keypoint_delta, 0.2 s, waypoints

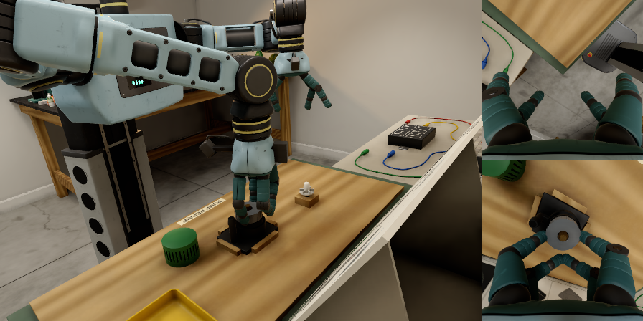R 3 286 480, 0 100 0, 29 0 96, 39, tips 19 -27 130, 19 29 131, -19 5 124, -19 -5 124. L 112 188 798, 0 100 0, -100 0 5, 112, tips 19 83 123, 19 -82 123, -19 -39 131, -19 38 131. Base. Camera 346, -4 37 93, 100 10 0

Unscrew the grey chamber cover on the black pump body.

R501501508522499514475499488t499524491i500461482m500487493r500513493 L500500500t500500500i500500500m500501500r500500500 B500500500
